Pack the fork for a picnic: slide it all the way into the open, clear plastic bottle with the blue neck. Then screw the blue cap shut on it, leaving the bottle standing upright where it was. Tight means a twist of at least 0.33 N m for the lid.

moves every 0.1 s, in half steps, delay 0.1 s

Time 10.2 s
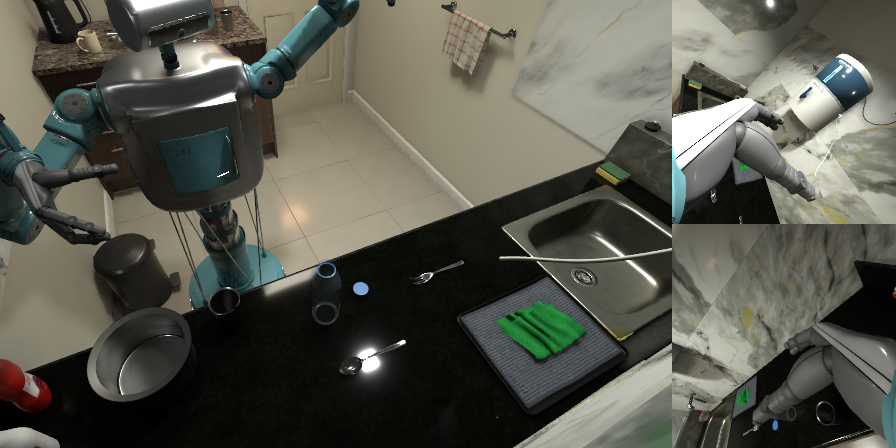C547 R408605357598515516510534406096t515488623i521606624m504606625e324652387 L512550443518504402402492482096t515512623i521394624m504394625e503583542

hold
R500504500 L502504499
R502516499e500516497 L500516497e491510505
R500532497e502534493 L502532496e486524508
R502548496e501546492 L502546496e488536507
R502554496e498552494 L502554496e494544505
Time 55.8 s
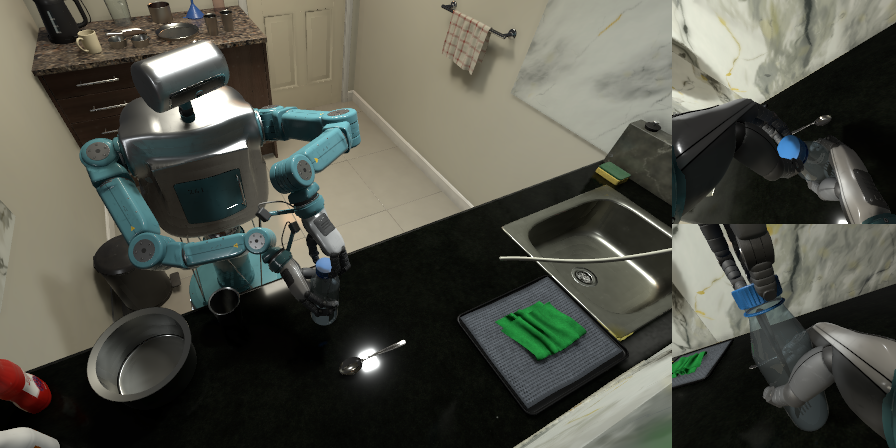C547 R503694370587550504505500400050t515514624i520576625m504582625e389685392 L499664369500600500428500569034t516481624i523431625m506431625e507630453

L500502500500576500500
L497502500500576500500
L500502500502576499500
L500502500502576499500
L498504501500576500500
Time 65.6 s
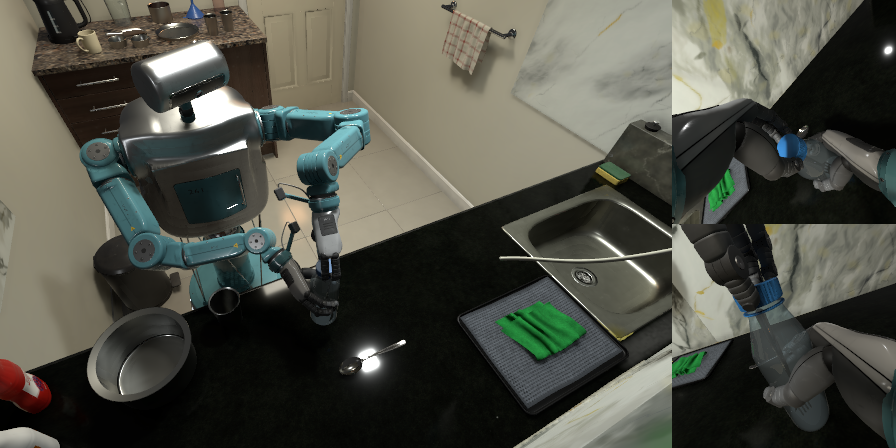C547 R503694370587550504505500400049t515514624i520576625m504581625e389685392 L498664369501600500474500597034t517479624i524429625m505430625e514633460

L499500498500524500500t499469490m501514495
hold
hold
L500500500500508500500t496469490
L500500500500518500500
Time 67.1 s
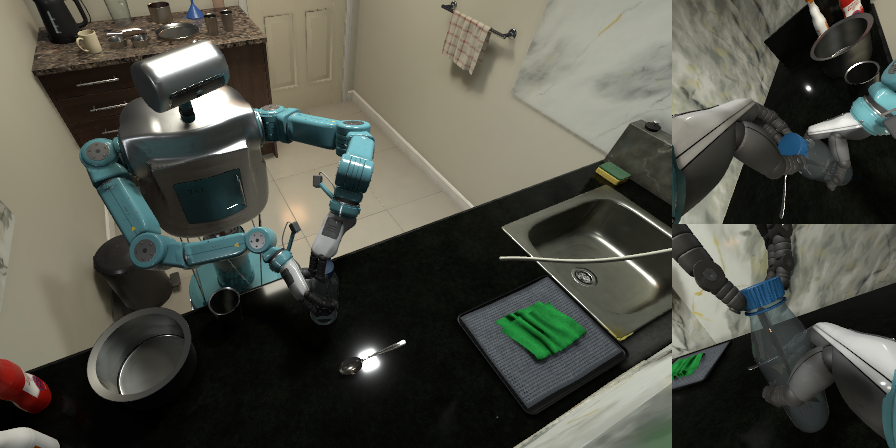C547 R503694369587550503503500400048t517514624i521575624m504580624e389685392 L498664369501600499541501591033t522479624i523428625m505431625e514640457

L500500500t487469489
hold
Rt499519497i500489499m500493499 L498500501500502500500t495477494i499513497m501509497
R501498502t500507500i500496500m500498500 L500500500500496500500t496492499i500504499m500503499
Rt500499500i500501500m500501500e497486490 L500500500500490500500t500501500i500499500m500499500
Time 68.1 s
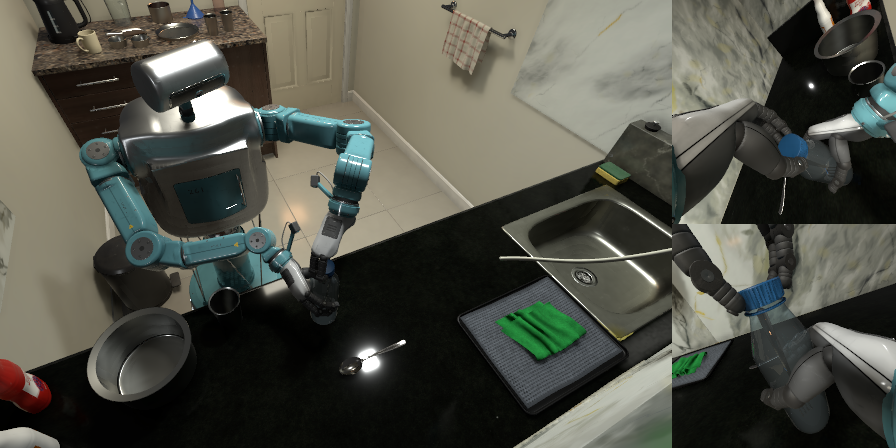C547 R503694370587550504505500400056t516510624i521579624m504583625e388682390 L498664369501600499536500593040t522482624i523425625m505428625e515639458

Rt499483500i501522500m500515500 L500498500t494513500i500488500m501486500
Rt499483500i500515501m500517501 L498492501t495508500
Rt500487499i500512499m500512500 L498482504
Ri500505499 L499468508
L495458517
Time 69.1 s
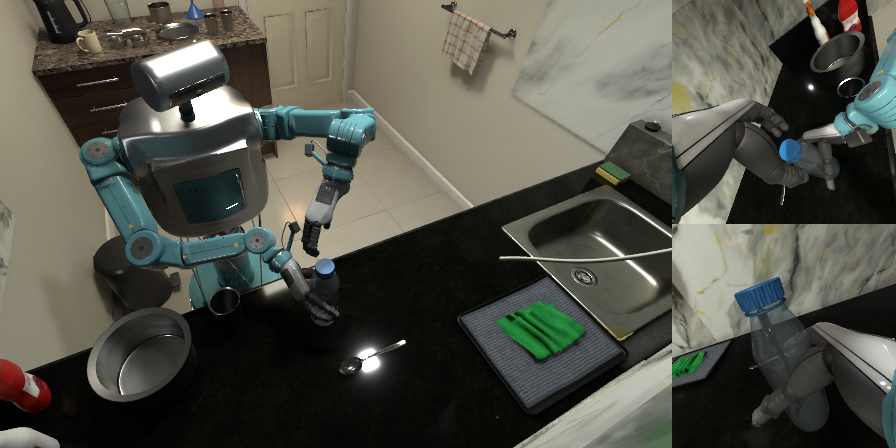C547 R503694370587550505505500400096t515487623i521606624m504606625e388682390 L494650381501600499537501593066t516494624i523413625m506413625e517634465

R479500499e479496484 L486480537e509494524
R462502497e464502475 L492492519
R451500496e455508472
R441492497e446508472
R436482497e442502472
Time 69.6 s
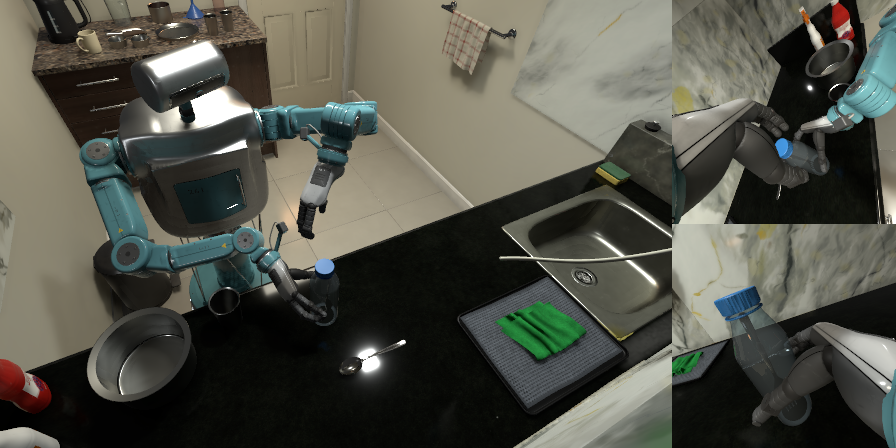C547 R494694369587550504505500400096t515488623i521606624m504606625e381683386 L492647388501600499537501593066t516494624i523413625m506413625e520632471

R429466495e439494472 L500498500
R428458497e439488472
R441462497
R460474499
R480484498
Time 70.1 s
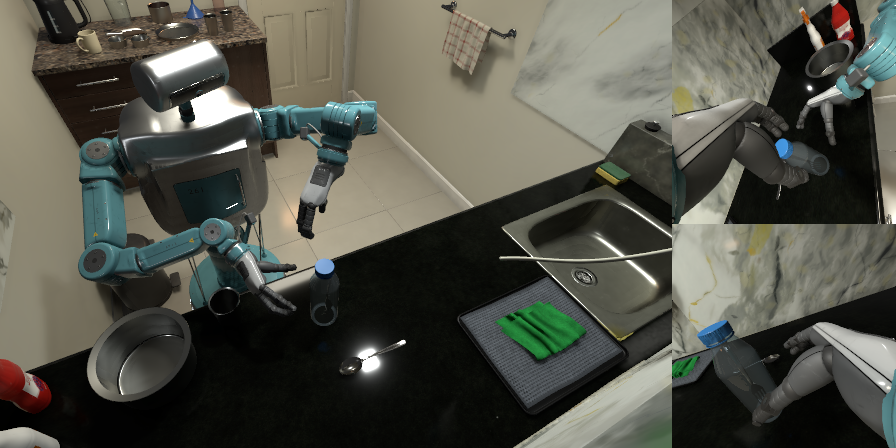C547 R477685368587550504505500400096t515488623i521606624m504606625e366682379 L492647388501600499537500593066t516494624i523413625m506413625e520632471

hold
hold
hold
hold
hold
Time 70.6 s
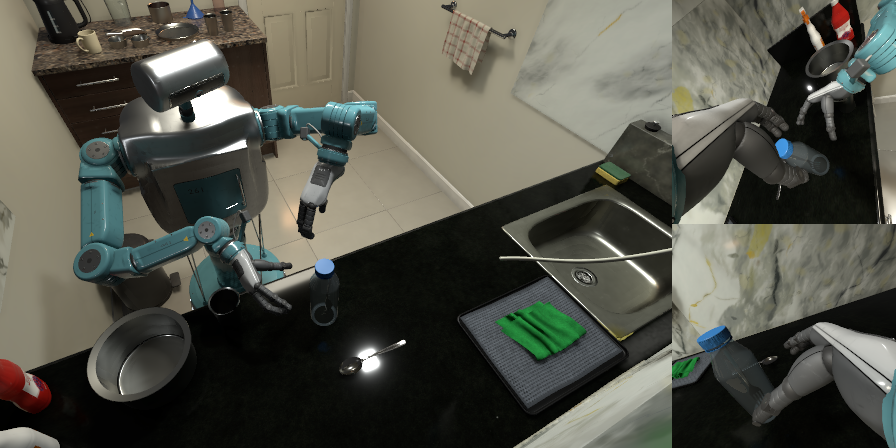C547 R475684368587550505505500400096t515488623i521606624m504606625e364681378 L492647388501600499537500593066t516494624i523413625m506413625e520632471

hold
hold
hold
hold
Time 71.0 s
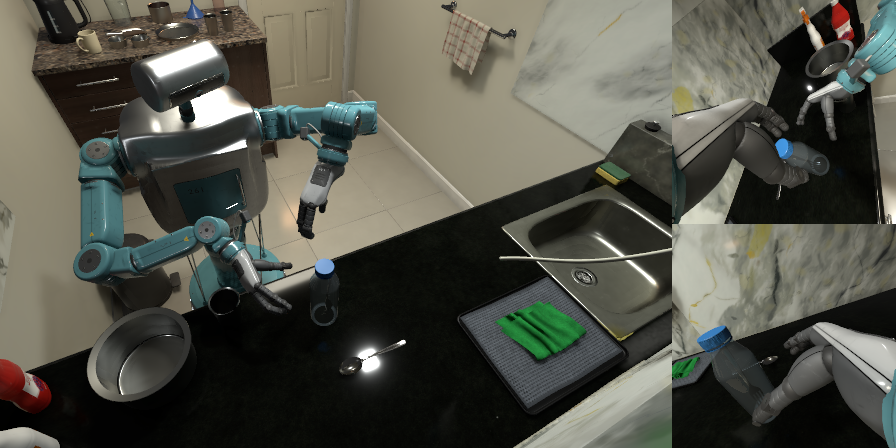C547 R476684368587550505505500400096t515488623i521606624m504606625e364681378 L492647388501600499537500593066t516494624i523413625m506413625e520632471

hold
hold
hold
hold
hold
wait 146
done
